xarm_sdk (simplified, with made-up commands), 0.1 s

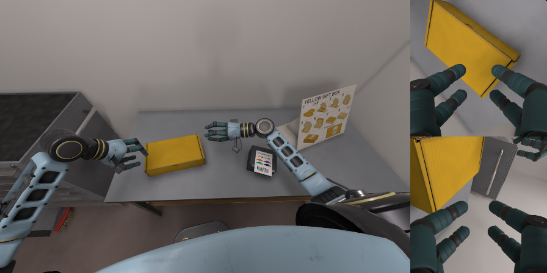R 482 -113 184, 34 89 -31, -18 38 91, 24, tips 19 -20 131, 19 20 131, -19 20 131, -19 -20 131. L 428 178 191, 26 -43 -86, -44 74 -50, 30, tips 18 23 131, 19 -23 131, -19 -23 131, -19 23 131. Base. Head -12 53. Camera 125 -16 654, 59 -13 -80, -21 -98 0
right.set_servo_cartesian([482.1, -113.0, 184.2, 108.9, 16.8, 164.7])
right.set_gripper_position(184)
right.move_thumb(18.5, -20.2, 131.1)
right.move_index(18.6, 20.2, 130.9)
right.move_middle(-18.6, 19.9, 130.8)
right.move_ring(-18.6, -19.9, 130.8)
left.set_servo_cartesian([427.5, 178.1, 191.2, -149.8, 0.0, -149.4])
left.set_gripper_position(228)
left.move_thumb(18.4, 23.0, 131.2)
left.move_index(18.6, -23.1, 131.3)
left.move_middle(-18.6, -23.2, 130.6)
left.move_ring(-18.6, 22.6, 130.7)
base.move(0.0, 0.0, 0.0)
head.move(-12.2, 53.1)

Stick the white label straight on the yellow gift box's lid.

right.set_servo_cartesian([482.8, -114.6, 183.4, 108.9, 16.8, 164.7])
right.set_gripper_position(179)
right.move_thumb(18.5, -20.2, 130.4)
right.move_index(18.6, 20.2, 130.6)
right.move_middle(-18.6, 19.6, 130.8)
right.move_ring(-18.6, -20.4, 130.7)
left.set_servo_cartesian([428.2, 176.3, 190.9, -149.9, 0.0, -149.3])
left.set_gripper_position(226)
left.move_thumb(18.4, 22.8, 130.9)
left.move_index(18.6, -23.3, 130.6)
left.move_middle(-18.6, -23.5, 130.6)
left.move_ring(-18.6, 22.9, 130.8)
base.move(-7.1, 11.1, -2.2)
